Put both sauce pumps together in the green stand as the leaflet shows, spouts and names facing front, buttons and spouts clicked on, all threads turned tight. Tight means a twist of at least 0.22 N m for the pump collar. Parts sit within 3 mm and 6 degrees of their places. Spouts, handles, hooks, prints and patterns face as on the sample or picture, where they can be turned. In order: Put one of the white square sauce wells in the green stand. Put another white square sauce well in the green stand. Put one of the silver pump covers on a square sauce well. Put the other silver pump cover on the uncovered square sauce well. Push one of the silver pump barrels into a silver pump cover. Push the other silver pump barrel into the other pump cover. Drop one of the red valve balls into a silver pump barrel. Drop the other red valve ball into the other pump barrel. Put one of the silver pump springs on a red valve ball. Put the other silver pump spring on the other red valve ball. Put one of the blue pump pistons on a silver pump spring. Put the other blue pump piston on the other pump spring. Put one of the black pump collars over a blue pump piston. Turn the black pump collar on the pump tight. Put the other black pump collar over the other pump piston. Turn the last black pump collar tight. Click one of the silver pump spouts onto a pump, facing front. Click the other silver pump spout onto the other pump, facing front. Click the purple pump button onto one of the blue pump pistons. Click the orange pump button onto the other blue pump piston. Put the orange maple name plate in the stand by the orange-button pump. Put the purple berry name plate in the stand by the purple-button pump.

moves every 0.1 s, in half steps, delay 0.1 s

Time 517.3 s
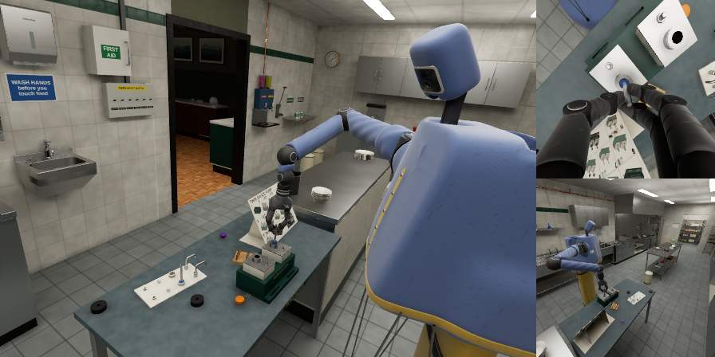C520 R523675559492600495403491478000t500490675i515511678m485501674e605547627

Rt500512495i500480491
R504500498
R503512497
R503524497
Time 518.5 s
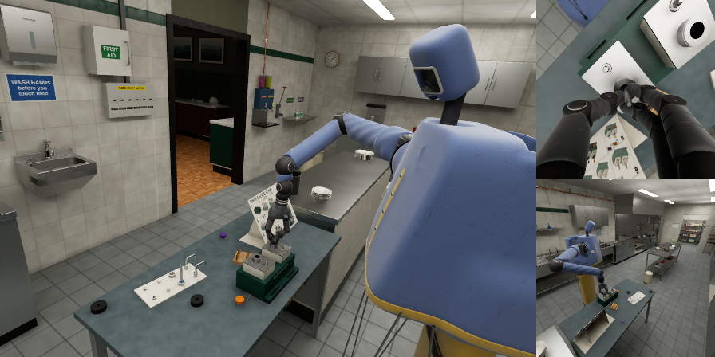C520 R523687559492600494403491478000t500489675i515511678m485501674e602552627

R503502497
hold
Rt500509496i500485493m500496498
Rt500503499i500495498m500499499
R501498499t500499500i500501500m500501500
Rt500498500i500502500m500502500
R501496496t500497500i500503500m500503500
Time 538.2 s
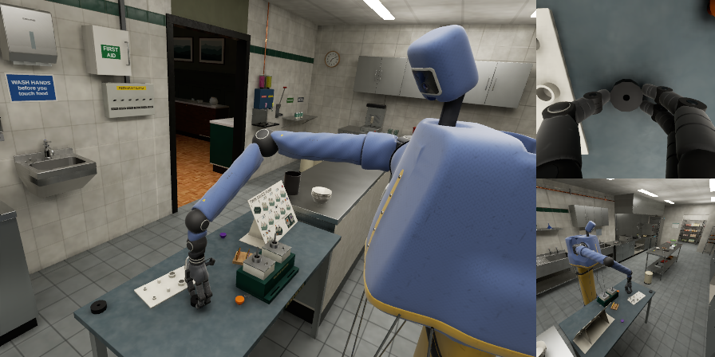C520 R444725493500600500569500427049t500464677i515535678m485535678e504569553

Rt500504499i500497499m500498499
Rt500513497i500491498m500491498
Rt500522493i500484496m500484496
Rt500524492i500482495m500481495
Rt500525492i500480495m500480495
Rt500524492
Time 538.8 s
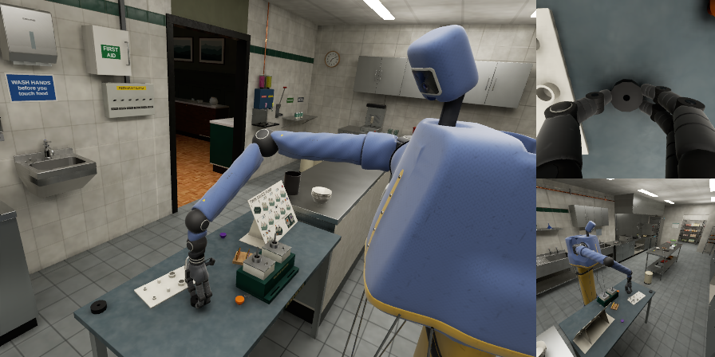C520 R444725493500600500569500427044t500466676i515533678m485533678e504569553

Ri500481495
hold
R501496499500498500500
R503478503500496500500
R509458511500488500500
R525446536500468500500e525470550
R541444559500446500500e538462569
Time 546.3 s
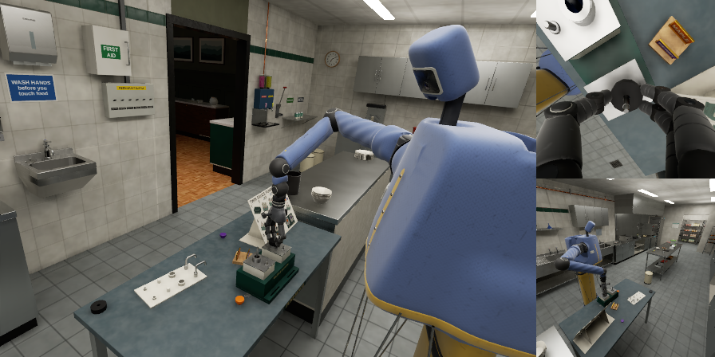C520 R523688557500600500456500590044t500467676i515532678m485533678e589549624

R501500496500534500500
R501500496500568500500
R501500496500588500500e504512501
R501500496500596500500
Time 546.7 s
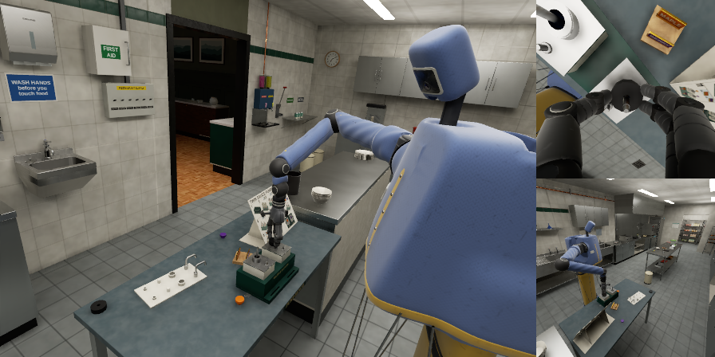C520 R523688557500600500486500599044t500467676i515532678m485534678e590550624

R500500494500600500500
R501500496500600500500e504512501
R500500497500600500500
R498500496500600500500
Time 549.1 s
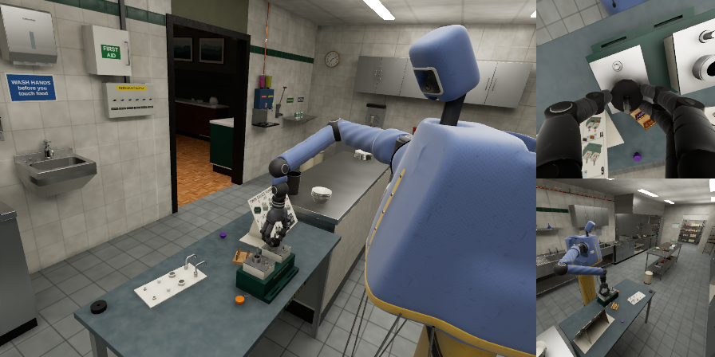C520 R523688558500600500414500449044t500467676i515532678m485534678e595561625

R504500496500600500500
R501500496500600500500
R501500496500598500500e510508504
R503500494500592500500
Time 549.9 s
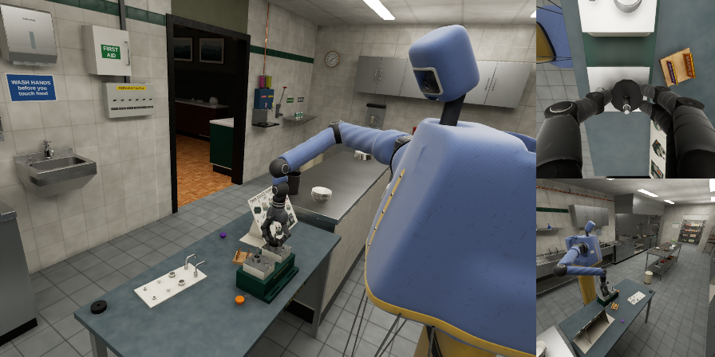C520 R523689557500600499419500559044t500467676i515532678m485534678e597564626

R501496499
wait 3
R501498496
Rt500512497i500490498m500490498
Rt500499500i500499500m500499500
Rt500498500i500501500m500501500
Rt500498500i500503500m500503500
Rt500497500i500503500m500503500
Rt500496500i500504500m500504500
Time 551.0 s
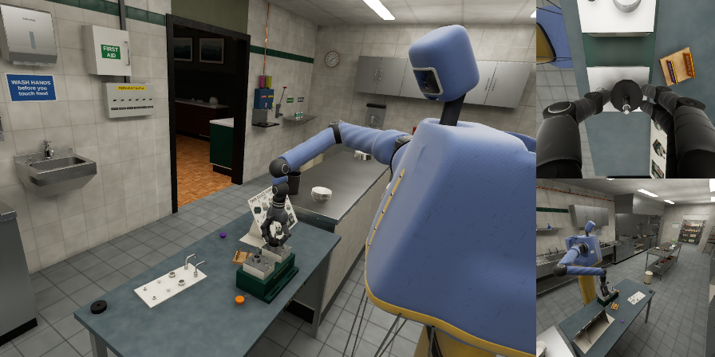C520 R523689557500600499419500559049t500464676i515535678m485536678e596564626

Rt500496500i500504500
Ri500502500m500501500
Ri500501500
R503496497t500498501
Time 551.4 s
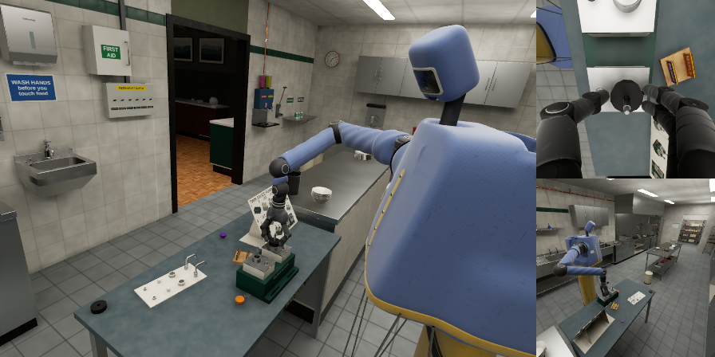C520 R523689557500600499419500559055t500461676i515539678m485539678e596564626

R503494497500482500500t500497501
R503496497501450501500
R501498499501422501500
R501498499501408499500e499492501
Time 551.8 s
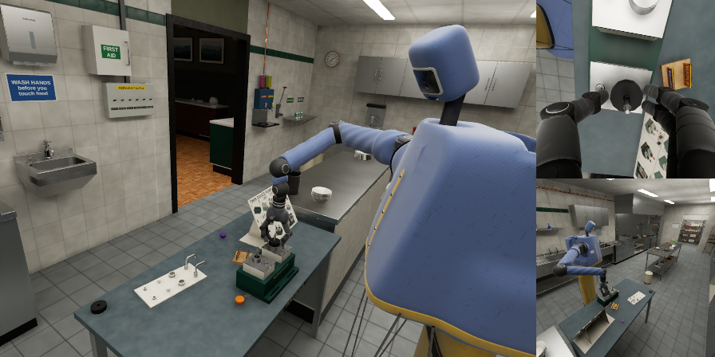C520 R523688557499600500408499538056t500461677i515539678m485539678e597564626

R501498499501404499500
R500496497500404500500t500500499
R503498500500404500500t500501500e504492501
R501496501500404500500t500501500
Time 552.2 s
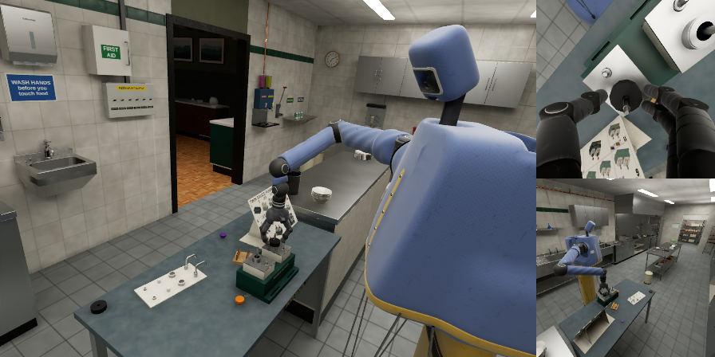C520 R523688557500600499404500471058t500459677i515539678m485539678e596563626

R500496497500404500500
R500498497500404500500e501494501
R500498497500402500500
R499496499500402500500
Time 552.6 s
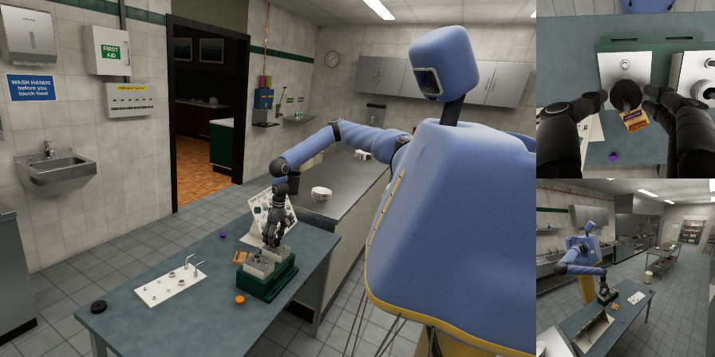C520 R523688558500600499446500416057t500459677i515539678m485539678e595561626

R499496499501400501500e501492501
R500496497501400501500
R501496496500400500500
R501498496500400500500e500492497
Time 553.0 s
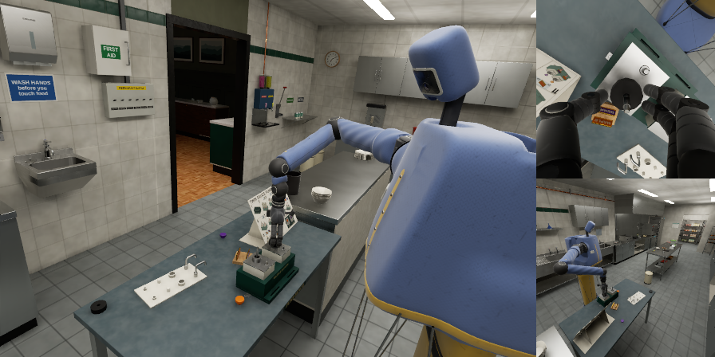C520 R522688558500600500516500401057t500459677i515539678m485539678e594559625

R500498497500398500500
R498498496500400500500
R500498494500400500500e497496500
R500496494500400500500
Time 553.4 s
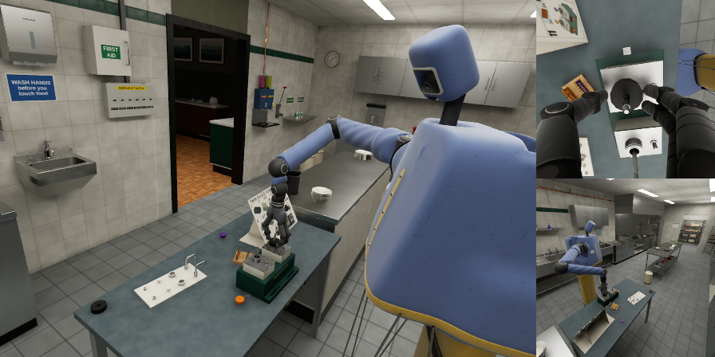C520 R522689558500600500578499438057t500459677i515539678m485539678e593558625

R501496496500400500500e496490499
R501498496500400500500
R501496496500400500500
R501496496500400500500e500492500
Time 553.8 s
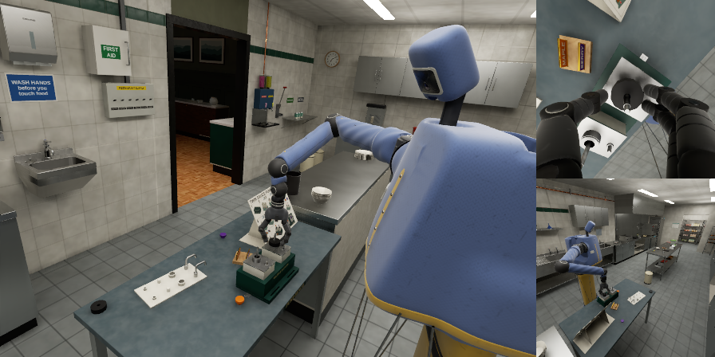C520 R522688557501600500600499506057t500459677i515539678m485539678e591556625

R503496497499400501500
R503498497499398501500e503494500
R504496496500400500500
R501496496501400501500e500492500
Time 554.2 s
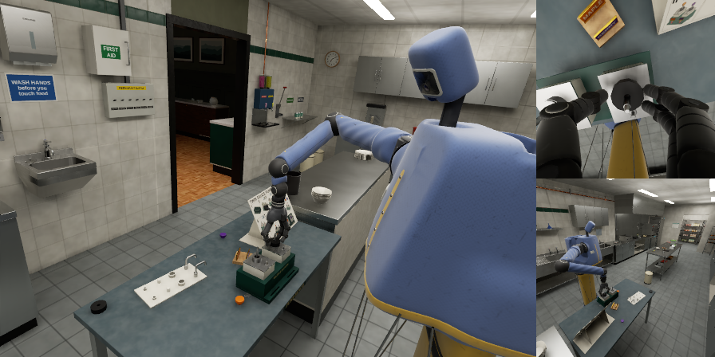C520 R522688557500600500570500572057t500459677i515539678m485539678e591554624

R503498497500400500500
R503498497500400500500e500490500
R504498496500400500500
R503496497500402500500
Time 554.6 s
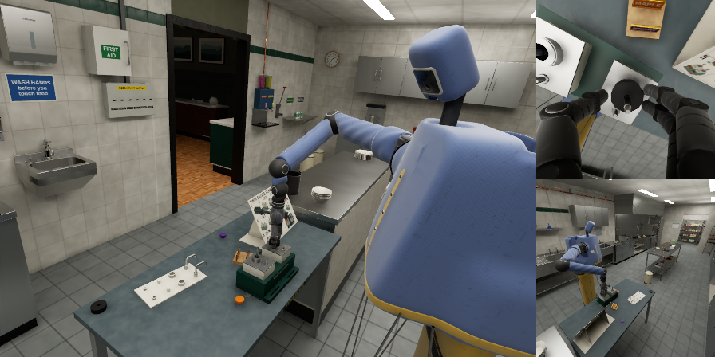C520 R522688557500600500504500600057t500459677i515539678m485539678e590552624

R504498498500408500500e503496500
R503498500500428500500
R501498499500464500500
R503498497500490500500
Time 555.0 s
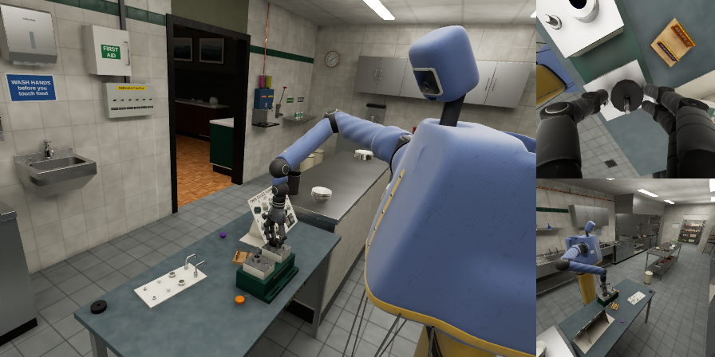C520 R523689557500600500449500586057t500459677i515539678m485539678e589550624

hold
hold
Rt500505500i500495500m500495500
hold
Rt500505500i500495500m500495500
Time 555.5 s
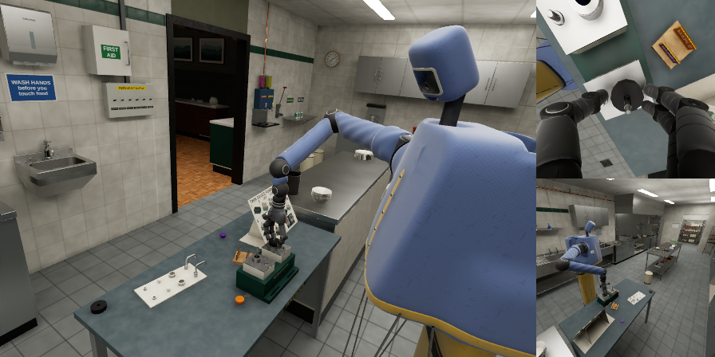C520 R523689557500600500448500585055t500460677i515538678m485538678e589550624

Rt500506500i500499500m500501500
Rt500503499i500498499m500498499
Rt500509497i500493498m500492498
Rt500515495i500487497m500486497
Rt500517495i500485497m500484497
Rt500517495
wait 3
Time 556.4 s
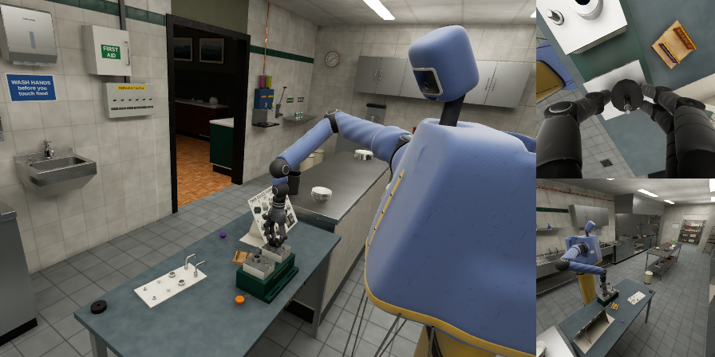C520 R523689557500600500448500585046t500466676i515534678m485535678e589550624

R501496496500516500500
R500496494500548500500
R498496496500576500500e506506503
R500496497500592500500
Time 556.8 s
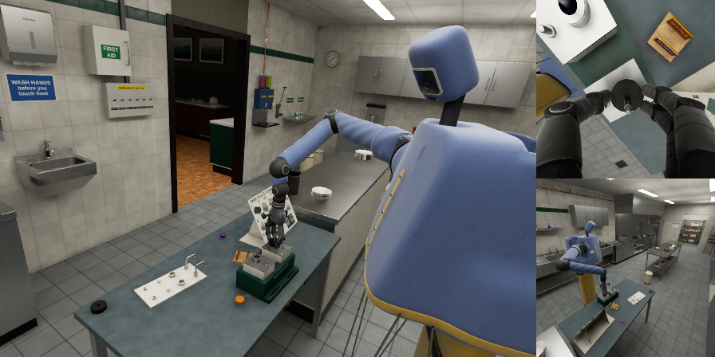C520 R523689557500600500468500595046t500466676i515534678m485535678e589551624

R500496497500598500500
R500496497500602500500
R500496497500600500500
R500498497500600500500
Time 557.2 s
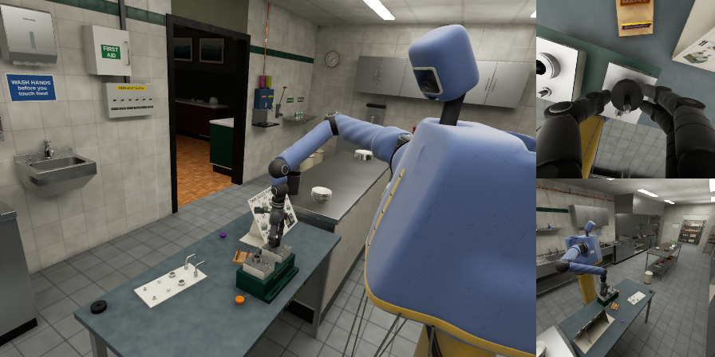C520 R522689557500600500538500592046t500466676i515534678m485534678e590553624

R500498497500600500500
R500496497500602500500
R500496497501602501500
R501498499501600501500
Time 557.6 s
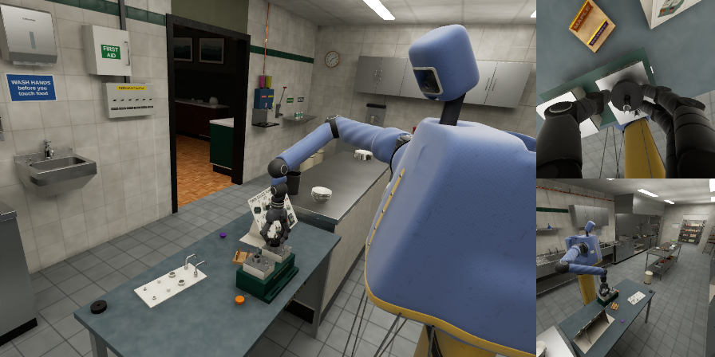C520 R522689557501600500590499543045t500466676i515534678m485534678e591557625

R501498499499600501500e504488501
R501496499499600501500
R500496497500600500500
R503498497500600500500e510510504
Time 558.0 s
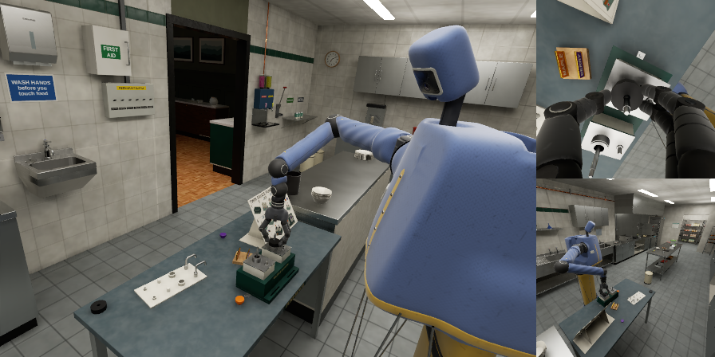C520 R522689557500600499596500472045t500466676i515534678m485534678e592556625

R503498497501602501500
R503496497501600501500
R503496497500600500500e511512502
R503498497500602500500
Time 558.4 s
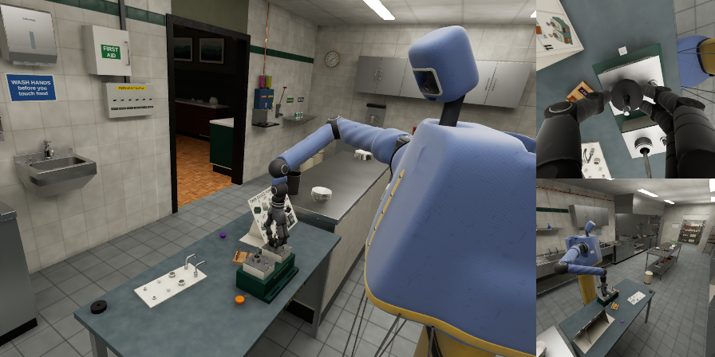C520 R522689558500600500553500415045t500466676i515533678m485534678e593559625

R503498497500602500500
R503496497500600500500e510510501
R503496497500600500500
R501498496500600500500e506508500
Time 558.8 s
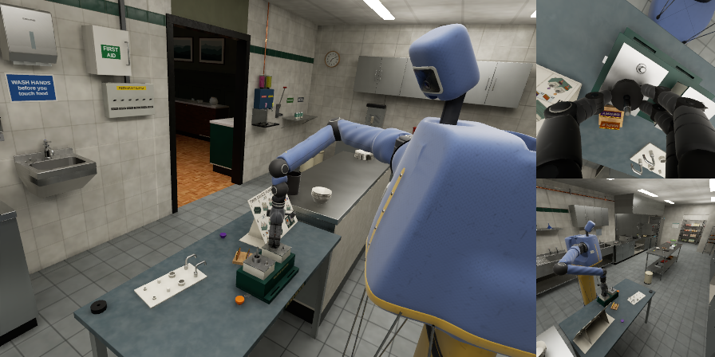C520 R523689558500600499482499402045t500466676i515533678m485534678e595561625

R504498496501600499500
R503496494501598499500e506508503
R501498496500596500500
R501498496500596500500e509506502
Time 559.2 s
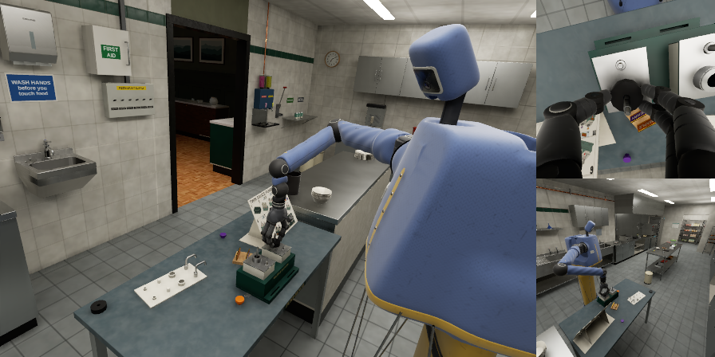C520 R523689558500600499421500438045t500466676i515533678m485533678e595562626

R503496494500596500500
R501498496501596499500
R501498496501596499500e500506500
R501496496500594500500
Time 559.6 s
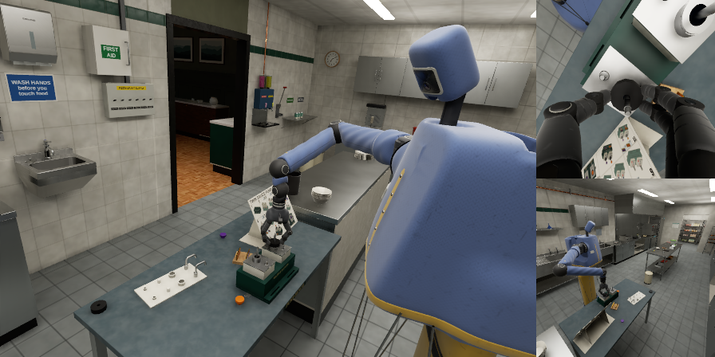C520 R523689557500600500400500504045t500466676i515533678m485533678e596564626

R501496496500590500500
R501498496500574500500e501504499
R501498496501540499500
hold
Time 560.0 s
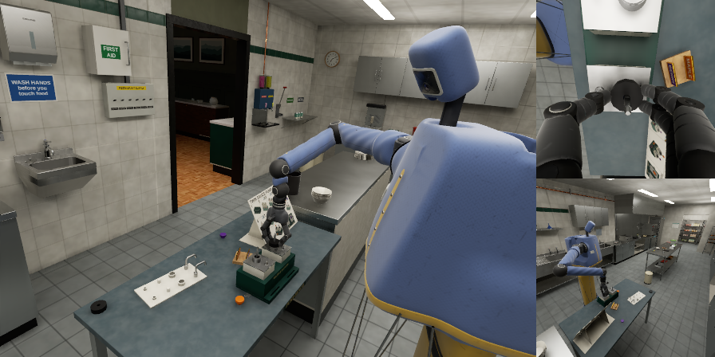C520 R523689557499600500419499558045t500466676i515533678m485534678e596565626

hold
Rt500515496i500489497m500489497
Rt500506499i500495499m500495499
Rt500499500i500501500m500501500
Rt500498500i500502500m500502500
Rt500497500i500503500m500503500
Rt500496500i500504500m500504500
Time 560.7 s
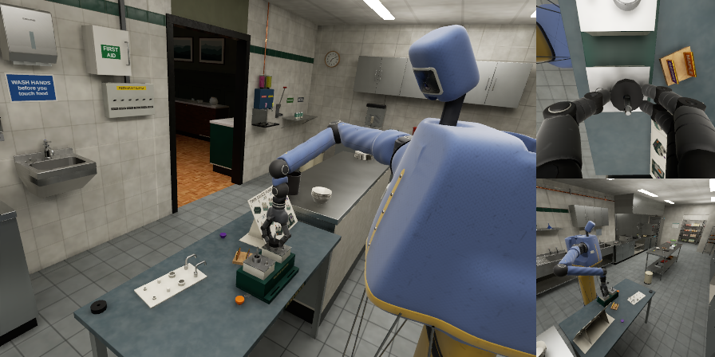C520 R523689557500600500419500559049t500464676i515535678m485535678e595564626

Ri500503500
Rt500496500
hold
R501496496t500496500
R503494497500498500500t500496500
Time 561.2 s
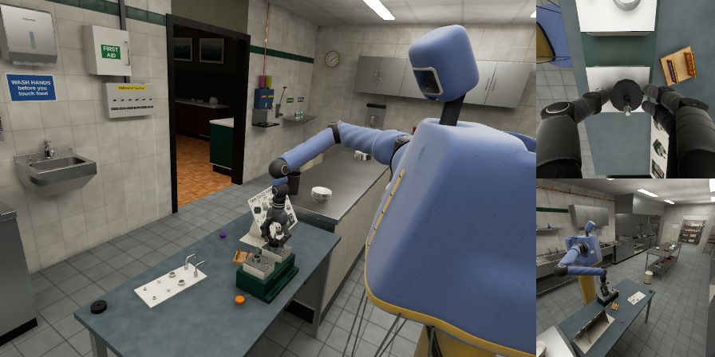C520 R523689557500600500419500559054t500462676i515538678m485539678e595564626

R503492497500474500500t500495500
R503492497500440500500t500496501
R501494499500416500500
R501498499500408500500t500497501e507494504
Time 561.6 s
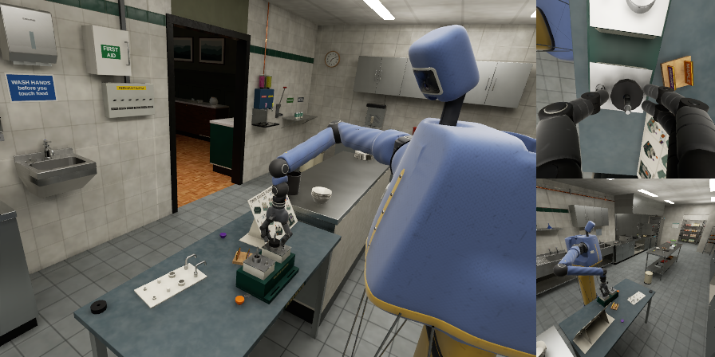C520 R523688557500600500409500541056t500460676i515539678m485539678e596564626

R501498499500404500500t500499500
R500496500500404500500t500501500e504494501
R500498500500402500500t500502500
R501498499500404500500e504494501
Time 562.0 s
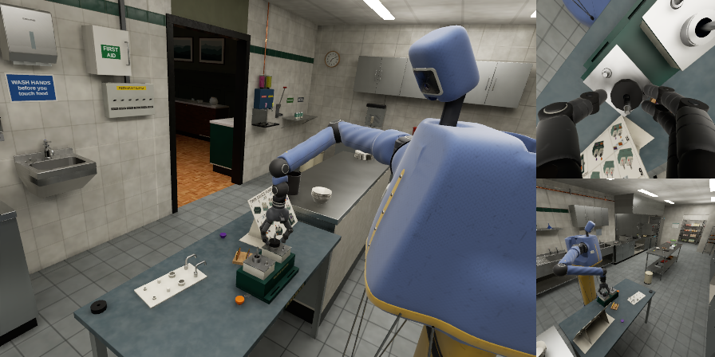C520 R523688557500600500403500474059t500458676i515539678m485539678e596563626

R501498499500404500500
R500496497500404500500e500492500
R500498497500404500500
R498496496500404500500e500490503
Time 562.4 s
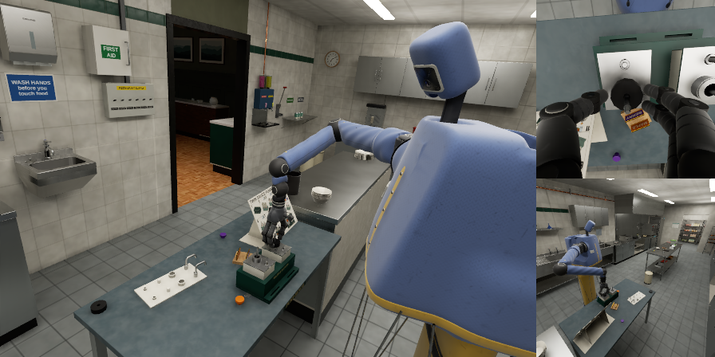C520 R523689558500600500443500418057t500459677i515539678m485539678e595561626

R500496497500402500500
R500496497500400500500
R500496497501400501500e500492500
R500498497501400501500
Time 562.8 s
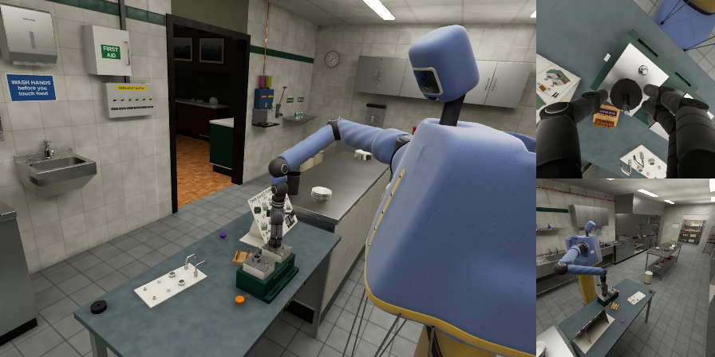C520 R522688558500600499511499401057t500459677i515539678m485539678e594560625

R498496496500400500500e496488502
R500498494500400500500
R500496494500398500500
R501496496500400500500e497494500
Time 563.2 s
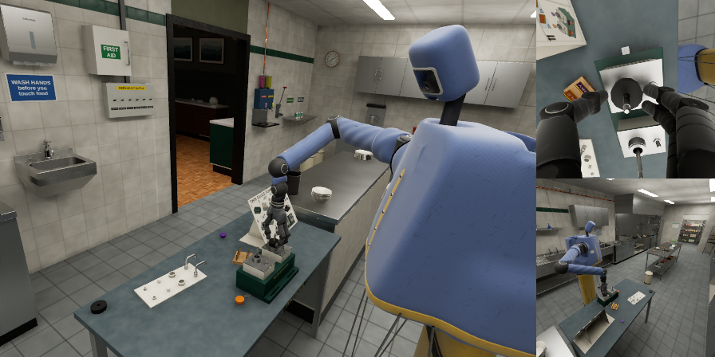C520 R522688557500600500575500434057t500459677i515539678m485539678e593558625

R500496497500400500500
R501498496500400500500e500494500
R504498496500400500500
R503496497500398500500e500492500
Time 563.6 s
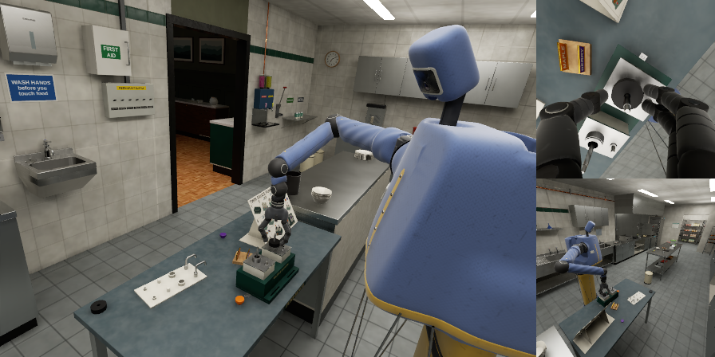C520 R522688557500600500600500501057t500459677i515539678m485539678e591556625

R501496496500400500500
R503498494500400500500e501488501
R504500496500400500500
R503496497499400501500
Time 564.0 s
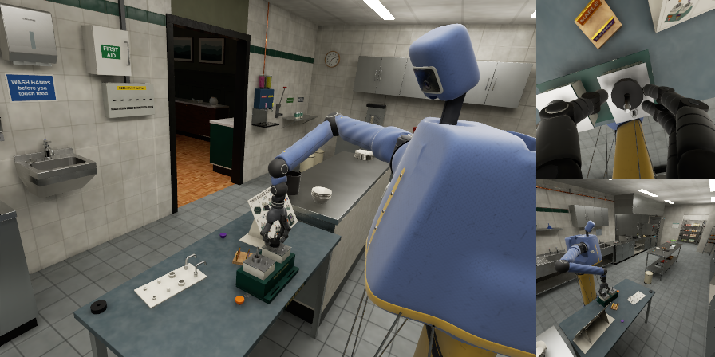C520 R522689557501600500573500568057t500459677i515539678m485539678e590554624

R503498497500400500500e506490503
R503496497500402500500
R503496497500402500500
R503498497500406500500e506492503
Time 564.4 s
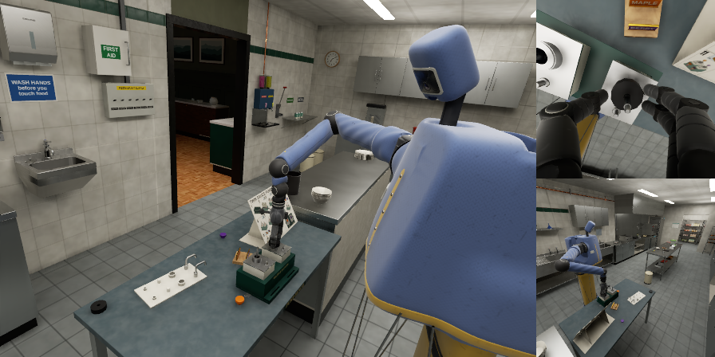C520 R523688557500600500510500600057t500459677i515539678m485539678e590552624

R503498497500412500500
R501498499500432500500
R501498499500466500500
hold
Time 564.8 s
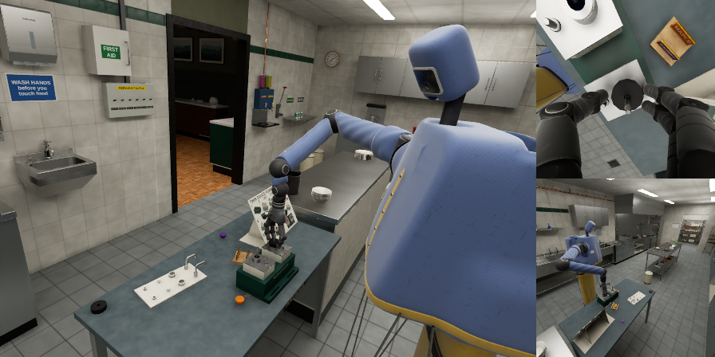C520 R523689557500600500450500587057t500459677i515539678m485539678e589551624

hold
Rt500504500i500496500m500496500
Rt500505500i500495500m500495500
Rt500505500i500495500m500495500
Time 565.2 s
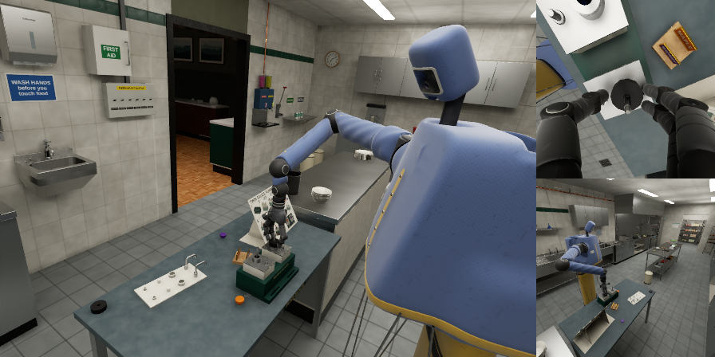C520 R523689557500600500447500585053t500461677i515537678m485537678e589551624

Rt500505500i500495500m500495500
Rt500505500i500501500m500501500
Rt500503499i500497499m500497499
Rt500510497i500492498m500492498
Rt500516495i500486497m500486497
Rt500517495i500485497m500485497
Rt500517495m500485497
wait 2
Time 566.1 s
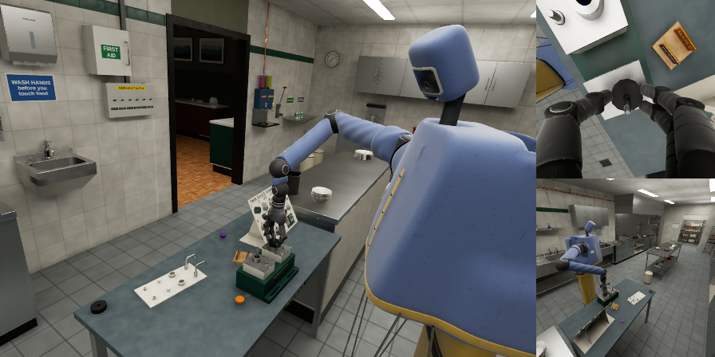C520 R523689557500600500447500585044t500467676i515533678m485534678e589551624

R501496496500506500500
R501496496500534500500
R501498496500566500500e504502501
R501498496501586501500
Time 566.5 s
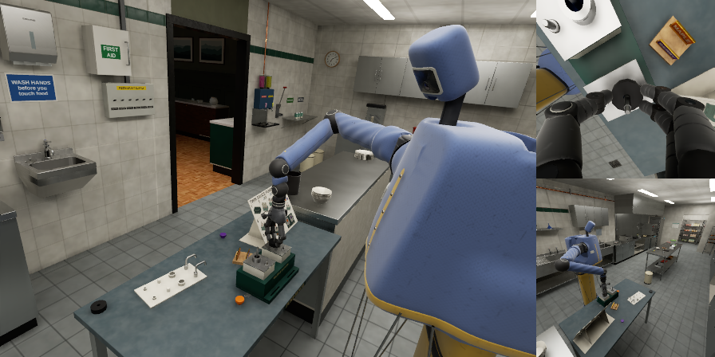C520 R523689557500600500461500592044t500467676i515533678m485534678e590551624

R501498496500594500500
R500498497500598500500
R500498497500600500500e504510501
R500498497500600500500
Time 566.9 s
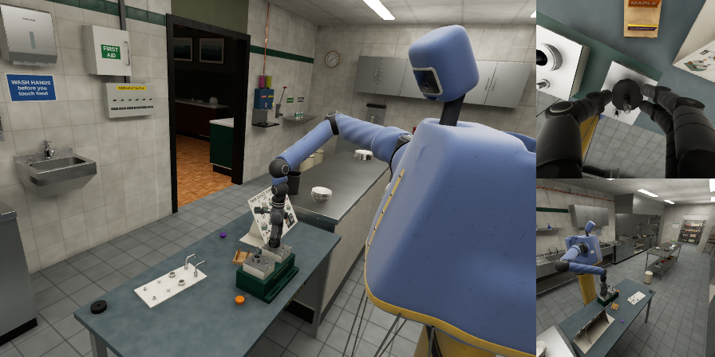C520 R522689557500600500529500596044t500467676i515533678m485534678e590553624

R500498497500600500500
R500498497500602500500e509514502
R500498497500602500500
R500498497500602500500e507508501
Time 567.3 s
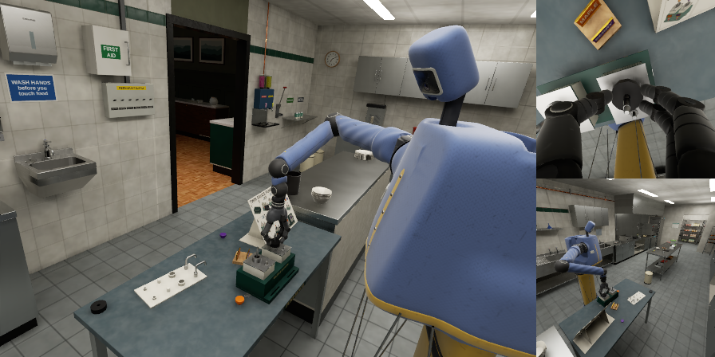C520 R522689557500600500585500552044t500467676i515533678m485534678e591555624

R501498499500602500500
R500498497500602500500
R500498497500600500500e509512502
R501498499500600500500
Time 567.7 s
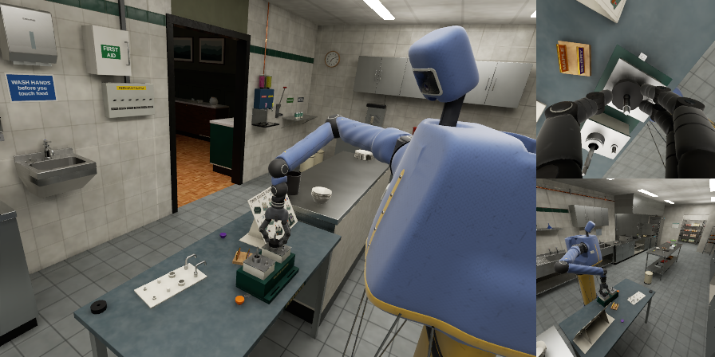C520 R522689557500600500598500481044t500467676i515533678m485534678e592557625

R501498496500600500500
R501498496500602500500e509510502
R501498496500602500500
R501498496500602500500
